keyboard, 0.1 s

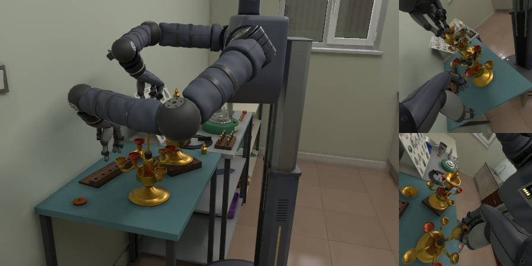R -168 298 1135, 0 100 1, 70 -1 72, 11, tips 16 32 124, 24 57 125, 5 60 125, -10 43 56, -22 42 51. L -258 402 948, 0 100 0, -23 0 -97, 50, tips 15 -14 125, 24 -79 125, 6 -80 126, -10 -41 66, -22 -40 60. Base. Camera 656, 1 33 94, 100 -3 0

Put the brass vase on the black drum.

R> a1 f6 s2 x11
